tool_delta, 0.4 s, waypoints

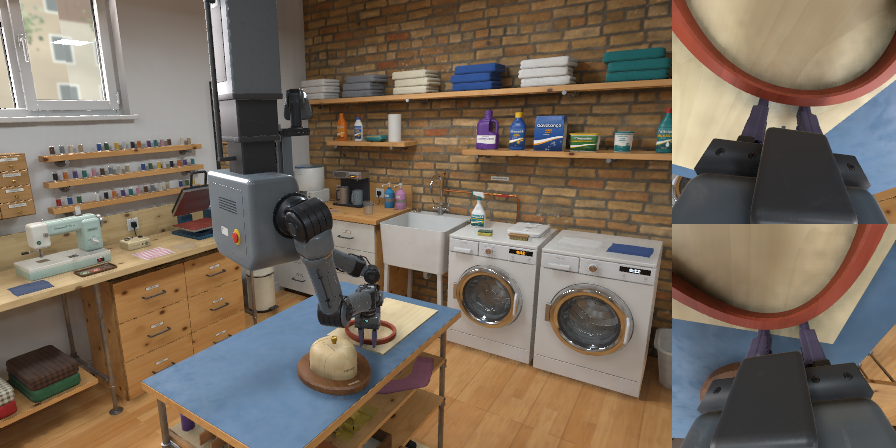R 100 880 1638, 0 100 0, 96 0 -26, 40. L 135 880 1860, 0 100 0, -97 0 24, 41. Base. Camera 903, -1 23 97, 100 3 0

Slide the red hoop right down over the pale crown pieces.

R504499402500500500500 L504499402 B500500500
